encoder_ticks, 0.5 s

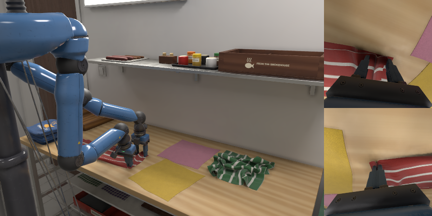R joints -4 -16 113 1 -81 -6, 392 -192 18, 26 3 -96, -17 99 -1, 3. L joints -42 49 22 -4 -69 -131, 526 -168 15, 6 3 -100, 10 -100 -2, 48. Torso joints 747. Base. Camera -562 -1021 724, 80 52 -30, 54 -84 -2
2008,1865,3332,2059,1121,1979,3,1571,2602,2294,2007,1263,554,48,747,0,0,2048

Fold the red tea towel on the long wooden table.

2008,1866,3328,2060,1122,1978,1,1573,2581,2328,1996,1242,553,30,747,0,0,2048
